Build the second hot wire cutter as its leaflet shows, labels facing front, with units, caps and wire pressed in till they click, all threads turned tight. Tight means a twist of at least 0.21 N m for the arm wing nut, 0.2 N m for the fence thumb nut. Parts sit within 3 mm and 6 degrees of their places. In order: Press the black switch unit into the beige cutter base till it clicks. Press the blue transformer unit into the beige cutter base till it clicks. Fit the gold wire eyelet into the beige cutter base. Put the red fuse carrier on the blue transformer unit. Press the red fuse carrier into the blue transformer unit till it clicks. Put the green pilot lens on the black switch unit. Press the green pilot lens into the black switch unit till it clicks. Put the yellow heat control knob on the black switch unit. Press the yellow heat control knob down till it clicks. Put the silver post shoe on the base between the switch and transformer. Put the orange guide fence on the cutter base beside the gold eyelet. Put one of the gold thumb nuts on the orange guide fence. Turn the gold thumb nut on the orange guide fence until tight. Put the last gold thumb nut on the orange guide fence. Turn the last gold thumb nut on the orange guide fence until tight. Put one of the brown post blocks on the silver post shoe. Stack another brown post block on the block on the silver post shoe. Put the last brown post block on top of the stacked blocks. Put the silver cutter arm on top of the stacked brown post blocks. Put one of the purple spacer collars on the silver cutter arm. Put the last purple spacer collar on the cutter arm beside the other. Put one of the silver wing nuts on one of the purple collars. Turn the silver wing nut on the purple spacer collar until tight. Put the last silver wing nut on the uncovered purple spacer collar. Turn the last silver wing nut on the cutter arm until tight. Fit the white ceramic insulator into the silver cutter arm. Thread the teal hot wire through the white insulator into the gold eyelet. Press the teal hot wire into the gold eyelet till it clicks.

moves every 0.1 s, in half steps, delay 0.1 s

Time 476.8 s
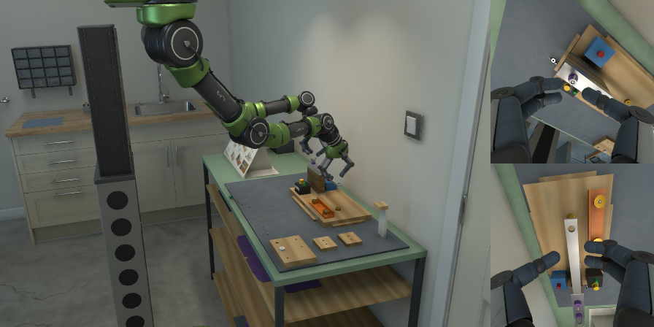C520 R585656636500600500404500473032t500475629i512524631m488524631e502588576 L571648686495600504572507431026t500522629i512479631m488479631e480589664

R500524498
R504508499
R506500499
R508498499
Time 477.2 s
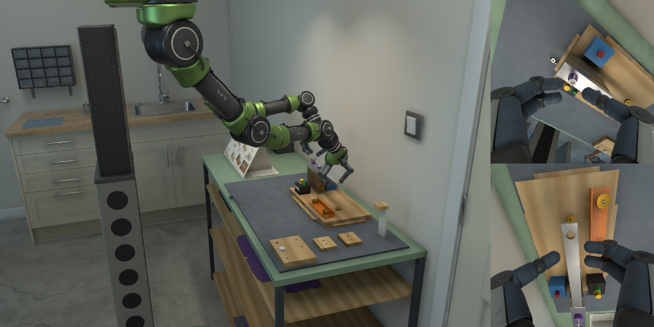C520 R585661636500600500404500473032t500475629i512524631m488524631e503587577 L571648686495600505572507431026t500522629i512479631m488479631e480589664

R510498501
R510496503
R508498501
R506498499
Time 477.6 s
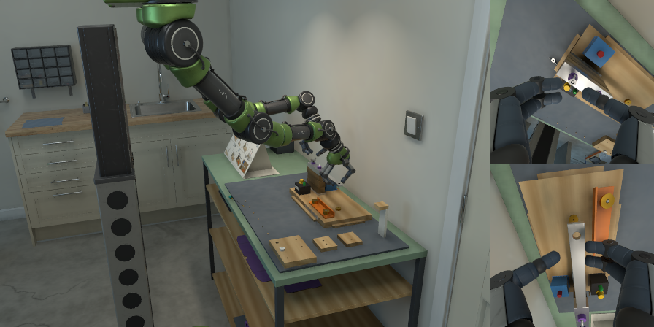C520 R587661636500600500404500473032t500475629i512524631m488524631e505584578 L571648686495600505572507431026t500522629i512479631m488479631e480589664

hold
R498496498
R489496495i500498500m500498499
R485488494
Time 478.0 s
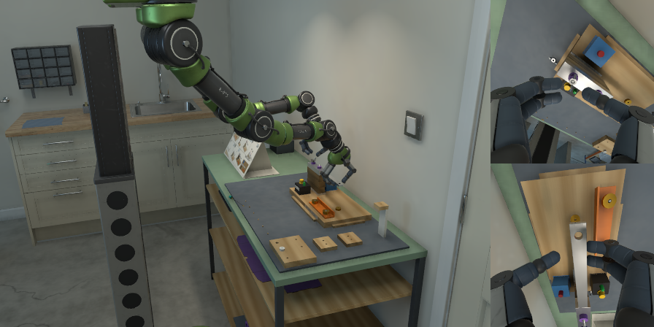C520 R588661636500600500404500473034t500475629i512525631m488525631e506584578 L571648686495600505572507431026t500522629i512479631m488479631e480589664

R487474494
R491460495
R495450497
R495456497
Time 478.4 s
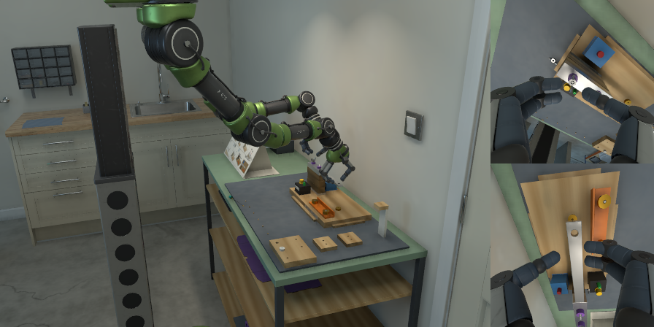C520 R587658636500600500404500473032t500475629i512524631m488524630e503587577 L572648686495600504572507431026t500522629i512479631m488479631e480589664

hold
R498488498
hold
hold
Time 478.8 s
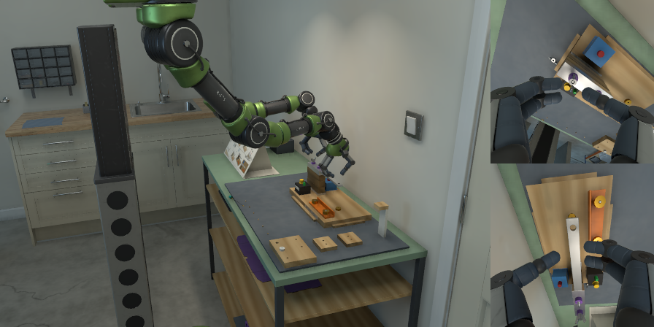C520 R586652636500600500404500473032t500475629i512524631m488524630e502588576 L571648686495600504572507431026t500522629i512479631m488479631e480589664

hold
R495516497
R493532495
R491546495
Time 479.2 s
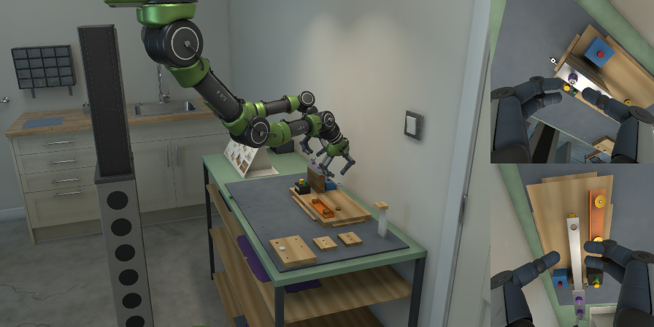C520 R586653636500600500404500473032t500475629i512524631m488524630e502587576 L571648686495600505572507431026t500522629i512479631m488479631e480589664

R491544495
R493532497
R498514498500500500500
R504502499
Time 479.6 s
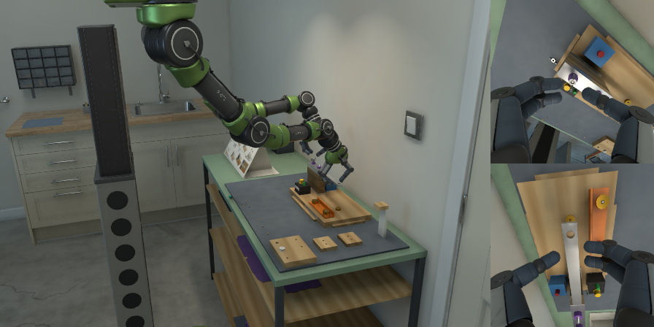C520 R585661635500600500404500473032t500475629i512524631m488524630e502587576 L571648686495600505572507431026t500522629i512479631m488479631e480589664

R506498501
R508498499
R508498501
R510498501
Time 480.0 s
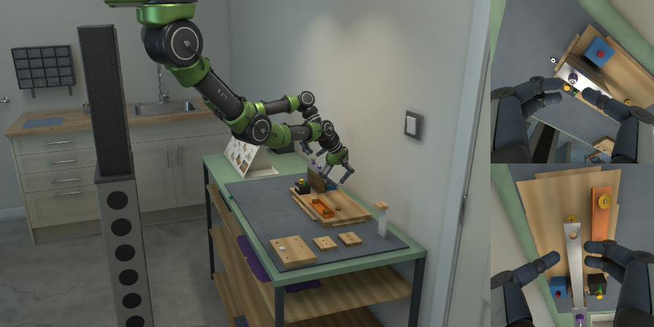C520 R587661636500600500404500473032t500475629i512524631m488524630e504585578 L571648686495600505572507431026t500522629i512479631m488479631e480589664

R508498501
R508496499m500500501
R506496499
Rm500499500
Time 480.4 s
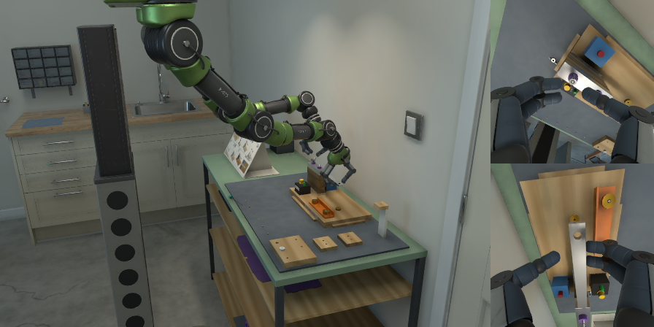C520 R588661636500600500404500473033t500475629i512525631m488525631e506583579 L571648686495600505572507431026t500522629i512479631m488479631e480589664

hold
R493498497i500498499
R487496494m500497499
R485484494i500497499
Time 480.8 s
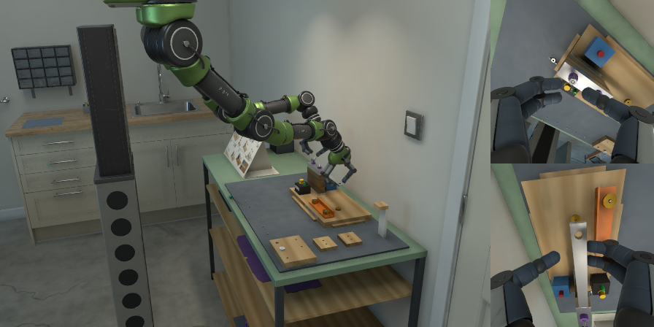C520 R588661636500600500404500473034t500475629i512526631m488526631e506583579 L571648686495600505572507431026t500522629i512479631m488479631e480589665

R489466495
R492452497i500499500m500499500
R493450497m500501500
R495464497i500501500m500501500
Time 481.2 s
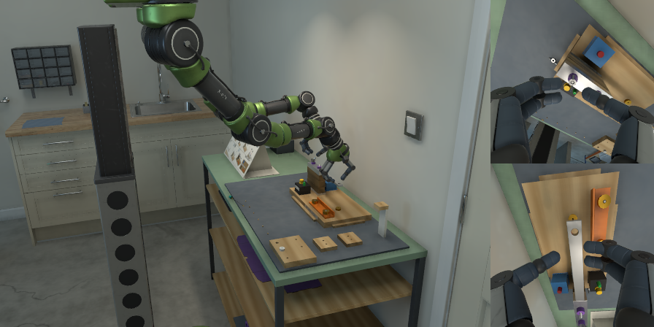C520 R587657636500600500404500473031t500475629i512523630m488523630e503586577 L572648686495600504572507431026t500522629i512479631m488479631e480589664

R497480496
hold
hold
hold
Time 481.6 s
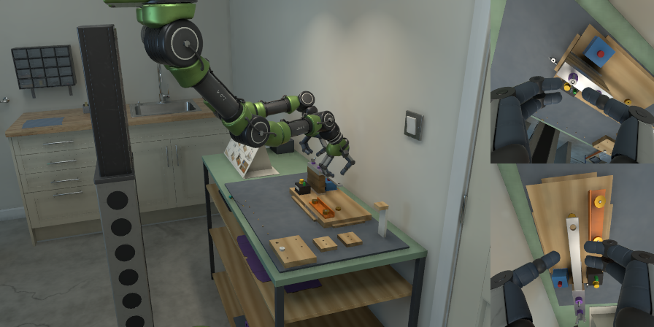C520 R586652636500600500404500473032t500475629i512524631m488524630e502587576 L571648686495600504572507431026t500522629i512479631m488479631e480589664

R495516497
R493532497
R491546495
R491546495
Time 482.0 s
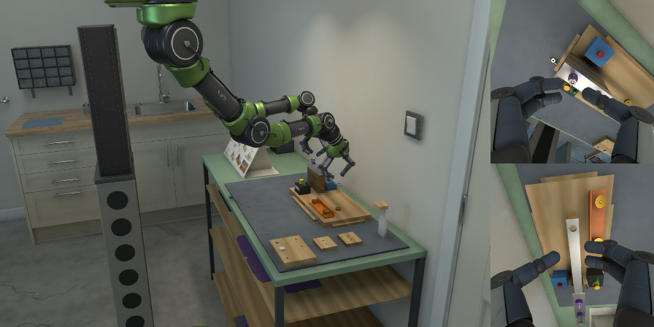C520 R586655636500600500404500473032t500475629i512524631m488524630e502587576 L571648686495600505572507431026t500522629i512479631m488479631e480589664

R493532497
R500514498
R504502499
R508498499
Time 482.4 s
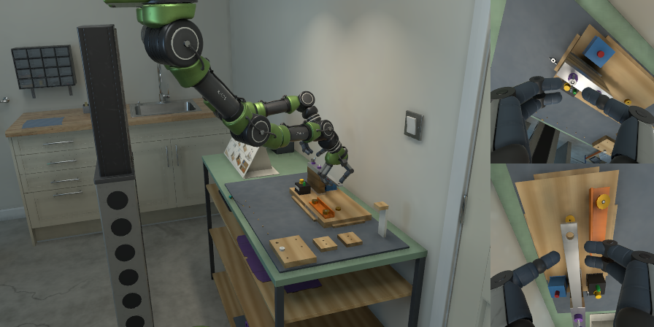C520 R586661636500600500404500473032t500475629i512524631m488524630e503586577 L571648686495600505572507431026t500522629i512479631m488479631e480589664

R508498501
R510496503
R510498501
R510496501
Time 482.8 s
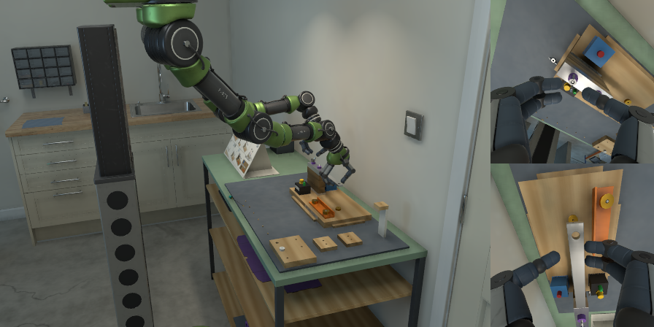C520 R587661636500600500404500473032t500475629i512524631m488524630e505584578 L571648686495600505572507431026t500522629i512479631m488479631e480589664

R508496501
R508498501
R506498499i500498500m500497500
Ri500497500
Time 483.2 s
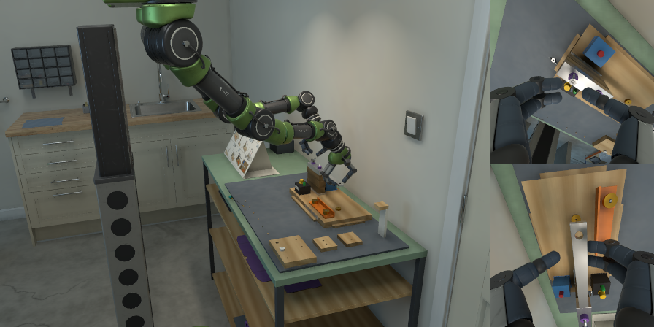C520 R589661637500600500404500473034t500475629i512526631m488526631e507582579 L571648686495600505572507431026t500522629i512479631m488479631e480589664

hold
Ri500495499m500495499
hold
Rm500494499
Ri500495498
R500498498i500495498m500494498
R493496497i500495498
R489494495i500495499m500494498
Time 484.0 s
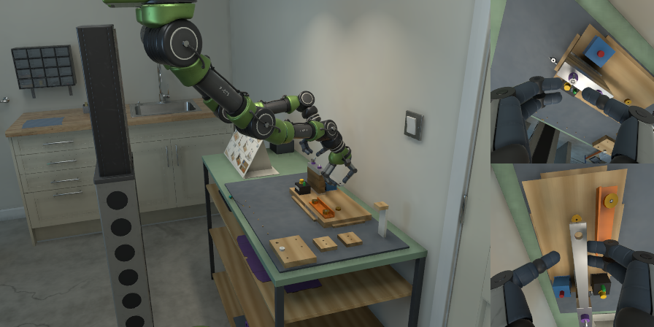C520 R589661637500600500404500473033t500475629i512525631m488525631e507582579 L571648686495600505572507431026t500522629i512479631m488479631e480589665

R487480496i500495499
R491464495
R493450497
R495448497i500498499m500498499
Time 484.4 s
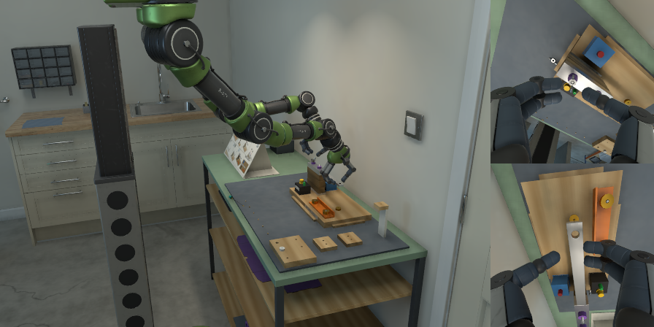C520 R588659636500600500404500473030t500475629i512522630m488522630e504585578 L572648686495600504572507431026t500522629i512479631m488479631e480589665

R495462497i500502500m500502500
Ri500503501m500503501
Ri500504501m500504501
hold
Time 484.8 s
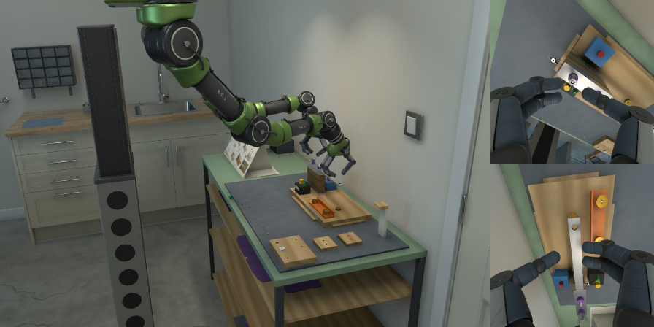C520 R587652636500600500404500473030t500475629i512522630m488521630e503587577 L571648686495600504572507431026t500522629i512479631m488479631e480589664

hold
R498470498 L498468498t500499500i500501500m500501500
R498440498 L498440498t500494497i500505498m500505498
R498416498 L498418498t500498499i500502499m500502499
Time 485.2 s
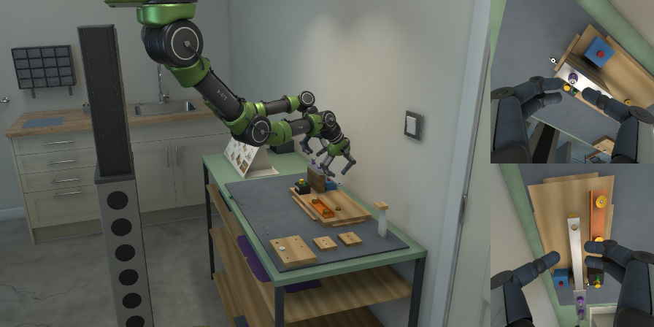C520 R587652636500600500404500473032t500475629i512524630m488524630e503587577 L571647686495600504572507431025t500522629i512479631m488479631e480589664

R497418496 L497418496t500492497i500506498m500506498
R497442496 L497440496t500500501i500501500m500501500
Lt500495498i500504499m500504499
Lt500504503i500499502m500498502
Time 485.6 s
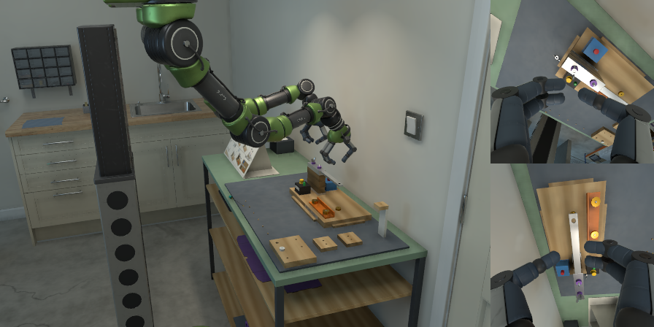C520 R587638636500600500404500473032t500475629i512524630m488524630e503587576 L571634686495600505572507431015t500516627i512483629m488484629e481589665

Lt500503502
R498498498
L498498498m500499500
Li500499500
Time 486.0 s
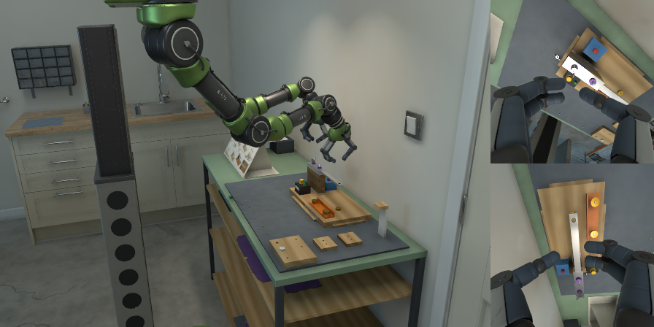C520 R587637636500600500404500473032t500475629i512524630m488524630e503587576 L572633686495600504572507431019t500519629i512483631m488482631e481588665

hold
R498496498
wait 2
R498502498 L498502498
R497516496e502514502 L498516498e504514501
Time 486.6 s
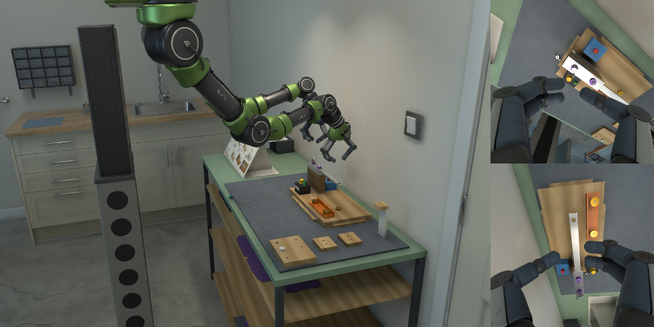C520 R587637636500600500404500473032t500475629i512524630m488524630e503587576 L572633686495600505572507431020t500519629i512482631m488482630e481588665

R497534496e502532502 L498534498e504532501
R497548496e502548502 L497548496e504546501
R498548498e504550501 L498548498e504550501
R498540498e504540501 L500538498e504540501
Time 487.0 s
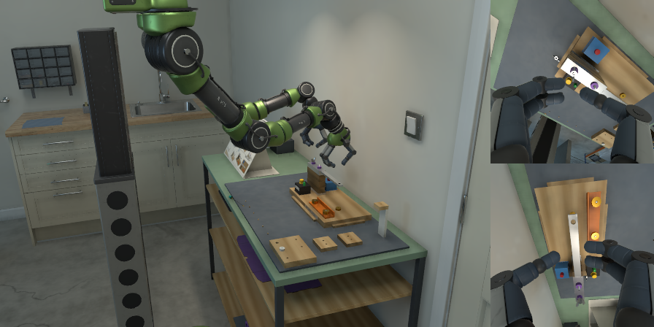C520 R587643636500600500404500473032t500475629i512524630m488524630e503592576 L571639686495600504572507431020t500519629i512482631m488482630e481593665

R498522498 L498520498
hold
hold
hold
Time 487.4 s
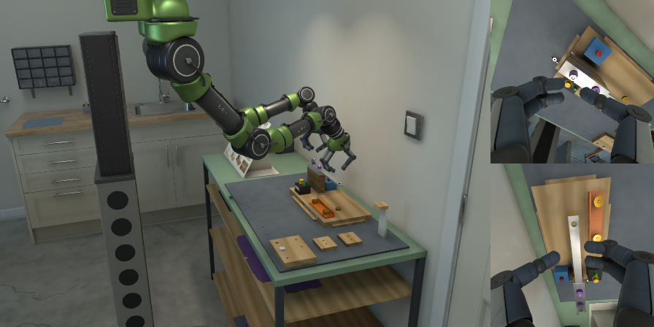C520 R587647636500600500404500473032t500475629i512524630m488524630e503597576 L572643686495600504572507431020t500519629i512482631m488482630e481599665

hold
hold
L492498515498492502500
L483502535495484505500
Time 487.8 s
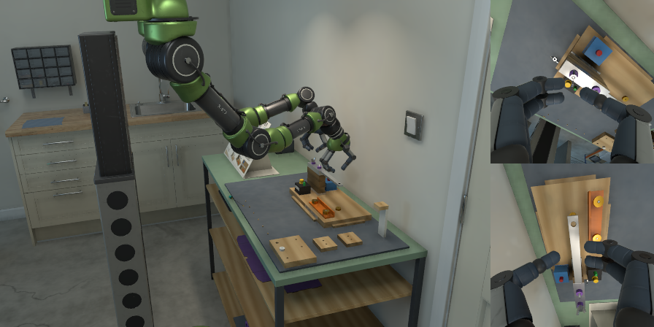C520 R587648636500600500404500473032t500475629i512524630m488524630e503597576 L571643686495600504572507431020t500519629i512482631m488482630e481599665

L476522560491470505500
L474546570488458504500
L478572570488450502500
L480590557488448500500
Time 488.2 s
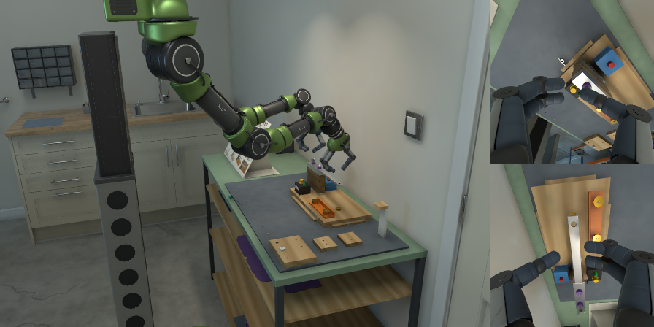C520 R587648636500600500404500473032t500475629i512524630m488524630e503597576 L568648697492600497584506446020t500519629i512482631m488482630e480598669

L475596536484446498500
L464596517482446499500
L457596494484450498500
L456594478488458498500
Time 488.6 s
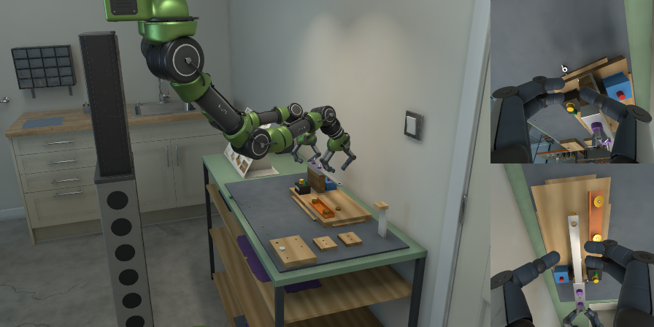C520 R587648636500600500404500473032t500475629i512524630m488524630e503597576 L563665703494599485597502475020t500519629i512482631m488482630e475600672

L463582469494470499500
L474564471498480498500
L485538482500488498500
hold
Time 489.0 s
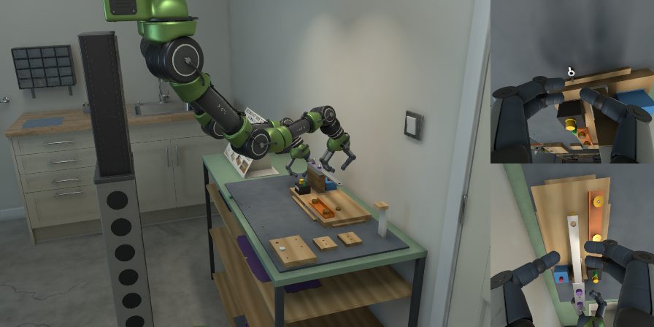C520 R587647636500600500404500473032t500475629i512524630m488524630e503597576 L558679698498598480600500493020t500519629i512482631m488482630e468606669

L497502496
hold
hold
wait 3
L497498496
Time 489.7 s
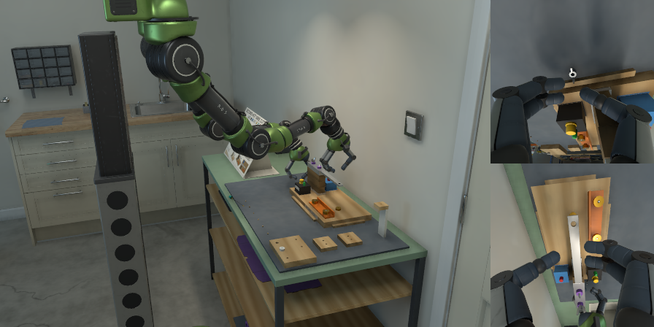C520 R587648636500600500404500473032t500475629i512524630m488524630e503597576 L557680698499598479600500494020t500519629i512482631m488482630e467607668

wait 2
L500516498500504500500
L500534498500506500500
L500542498500506500500
L500540498500504500500
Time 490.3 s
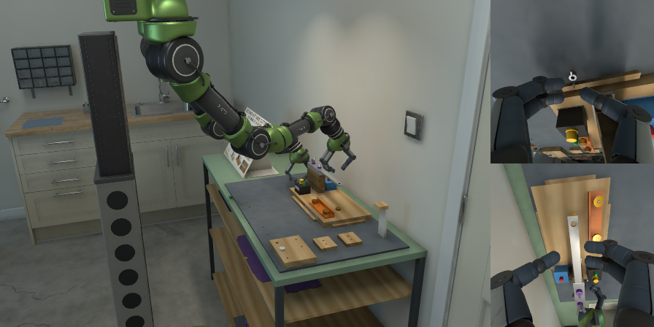C520 R587647636500600500404500473032t500475629i512524630m488524630e503597576 L558684698498598479600500492020t500519629i512482631m488482630e468606668

L500536498
L500530498
L498518498
hold
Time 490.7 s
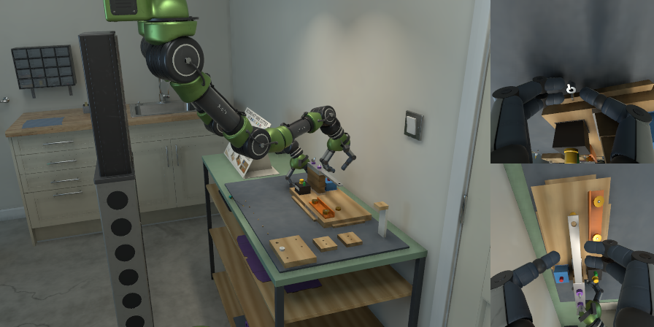C520 R587648636500600500404500473032t500475629i512524630m488524630e503597576 L558690698498598479600500491020t500519629i512482631m488482630e471604670

hold
hold
Lt500495500i500505500m500505500
hold
Lt500495500
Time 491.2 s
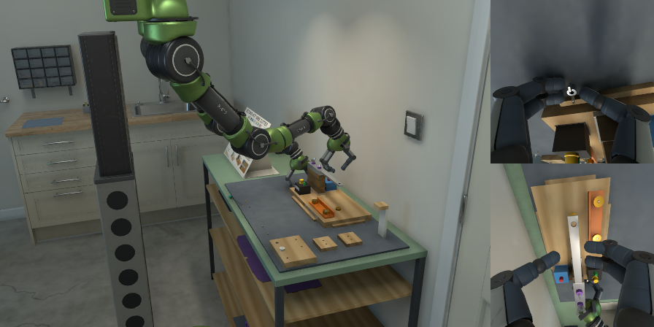C520 R587648636500600500404500473032t500475629i512524630m488524630e503597576 L558691698498598479600500491016t500517629i512483630m488484630e471603670

Lt500495500i500505500m500505500
Lt500495500i500505500m500505500
Lt500495500m500505500
Lt500501500i500502500m500501500
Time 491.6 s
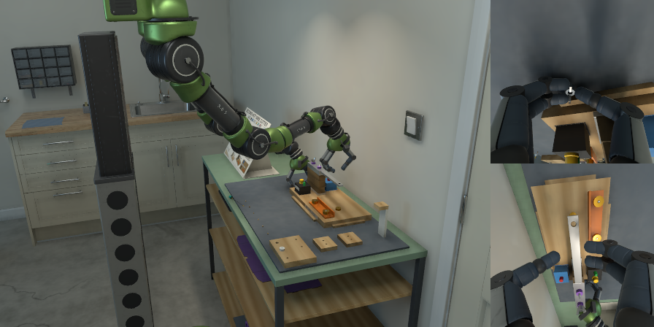C520 R587648636500600500404500473032t500475629i512524630m488524630e503597576 L558691698498598479600500491006t500512630i512489630m488489631e471603670

Lt500498498i500501499m500501499
Lt500496497i500502499m500503498
Lt500494496i500503498m500504497
hold
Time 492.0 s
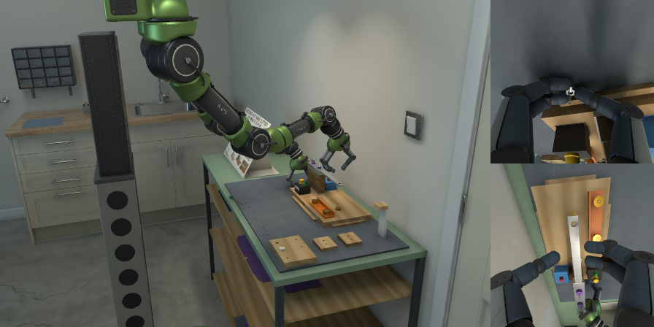C520 R587648636500600500404500473032t500475629i512524630m488524630e503597576 L558691698498598479600500491005t500511629i512489630m488489631e471603670

Lm500504498
Lt500496499m500503499
Lt500497499i500502499
hold
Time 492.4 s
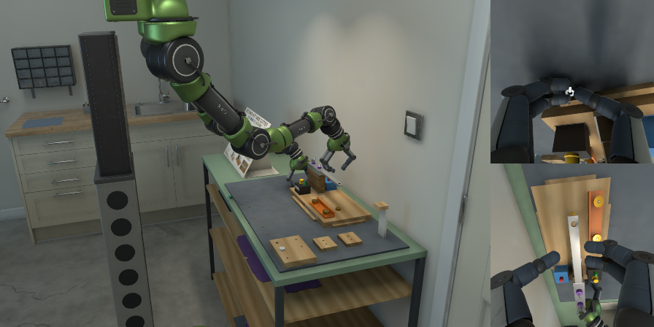C520 R587648636500600500404500473032t500475629i512524630m488524630e503597576 L558691698498598479600500491004t500511629i512489630m488490630e471603670

hold
R508498460 L498494498
R519498423 L498486498
R527498393 L498470498
